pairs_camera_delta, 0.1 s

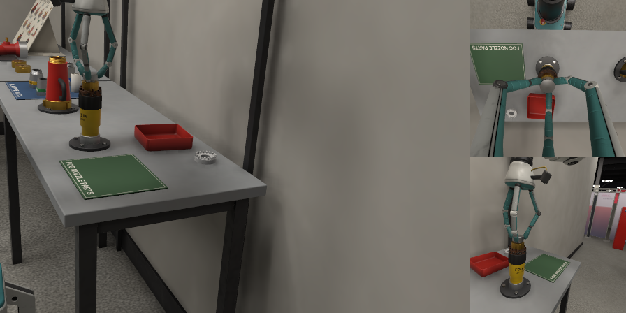R -358 -205 1194, -11 94 34, -3 -34 94, 28, tips 0 -21 199, 17 10 199, -17 13 200. Base. Camera 1189, 10 -94 -33

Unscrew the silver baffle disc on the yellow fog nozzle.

position x=+1 y=+0 z=-1 rotation rx=+0.0 ry=-3.2 rz=-1.4 grip=+2 thumb thumb_x=+0 thumb_y=-1 thumb_z=+0 index index_x=+1 index_y=+1 index_z=+0 middle middle_x=-1 middle_y=+1 middle_z=+0 | base forward=+0 left=+0 turn_left=+0.0
